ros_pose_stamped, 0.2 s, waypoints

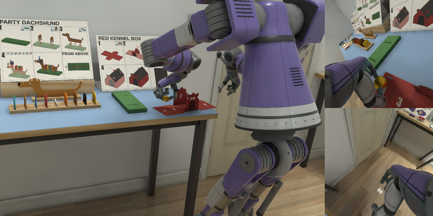R 467 -288 49, 16 35 -92, 8 -94 -34, 39, tips 15 9 116, 15 84 116, 6 43 74, -10 40 66. L 467 72 49, -3 -4 -100, -51 -86 5, 17, tips 17 -24 107, 17 -67 108, 6 -45 63, -10 -43 56. Base. Camera -802 951 578, 78 -53 -34, -53 -84 9
right_pose: {position: {x: 0.4665, y: -0.2878, z: 0.0491}, orientation: {x: -0.981, y: -0.026, z: -0.086, w: 0.174}}
right_gripper: {position: 0.0394}
right_thumb: {thumb_x: 0.0148, thumb_y: 0.0092, thumb_z: 0.1156}
right_index: {index_x: 0.0147, index_y: 0.0840, index_z: 0.1165}
right_middle: {middle_x: 0.0060, middle_y: 0.0433, middle_z: 0.0744}
right_ring: {ring_x: -0.0098, ring_y: 0.0401, ring_z: 0.0662}
left_pose: {position: {x: 0.4671, y: 0.0716, z: 0.0492}, orientation: {x: 0.964, y: -0.265, z: -0.007, w: 0.024}}
left_gripper: {position: 0.0170}
left_thumb: {thumb_x: 0.0173, thumb_y: -0.0242, thumb_z: 0.1069}
left_index: {index_x: 0.0171, index_y: -0.0675, index_z: 0.1082}
left_middle: {middle_x: 0.0065, middle_y: -0.0449, middle_z: 0.0630}
left_ring: {ring_x: -0.0103, ring_y: -0.0434, ring_z: 0.0562}
base: {forward: 0.0000, left: 0.0000, turn_left: 0.000}

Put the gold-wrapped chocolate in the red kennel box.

right_pose: {position: {x: 0.4665, y: -0.2876, z: 0.0487}, orientation: {x: -0.981, y: -0.026, z: -0.085, w: 0.174}}
right_gripper: {position: 0.0398}
right_thumb: {thumb_x: 0.0148, thumb_y: 0.0088, thumb_z: 0.1157}
right_middle: {middle_x: 0.0060, middle_y: 0.0433, middle_z: 0.0747}
right_ring: {ring_x: -0.0096, ring_y: 0.0401, ring_z: 0.0664}
left_pose: {position: {x: 0.4672, y: 0.0184, z: 0.0372}, orientation: {x: 0.964, y: -0.264, z: -0.005, w: 0.024}}
left_gripper: {position: 0.0018}
left_thumb: {thumb_x: 0.0171, thumb_y: -0.0264, thumb_z: 0.1057}
left_index: {index_x: 0.0181, index_y: -0.0615, index_z: 0.1062}
left_middle: {middle_x: 0.0065, middle_y: -0.0450, middle_z: 0.0630}
left_ring: {ring_x: -0.0103, ring_y: -0.0434, ring_z: 0.0565}
base: {forward: 0.0000, left: 0.0001, turn_left: 0.000}
